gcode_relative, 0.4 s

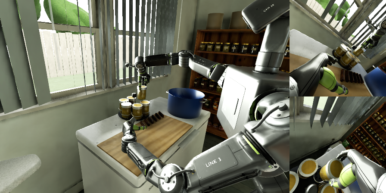R 546 -542 199, 0 0 -100, -13 -99 0, 65, tips 15 7 125, 24 87 126, 6 87 125, -10 43 56, -22 41 51. L 493 -205 70, -40 -89 -21, -91 41 -1, 89, tips 15 6 124, 21 -97 127, 4 -100 125, -12 -100 121, -27 -96 106. Base. Camera 309 562 527, 18 -92 -34, -98 -20 4

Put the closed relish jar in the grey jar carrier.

T1 G91 G1 X0.2 Y-0.4 Z-60.6 A0.2 B-0.2 C0.0 S49.8
T1 M100 (thumb) 0.2 4.0 -1.9
T1 M100 (index) 0.1 -1.9 0.0
T1 M100 (middle) -0.7 -1.9 -0.8
T2 G91 G1 X0.0 Y0.0 Z0.0 A0.0 B0.0 C0.0 S89.5
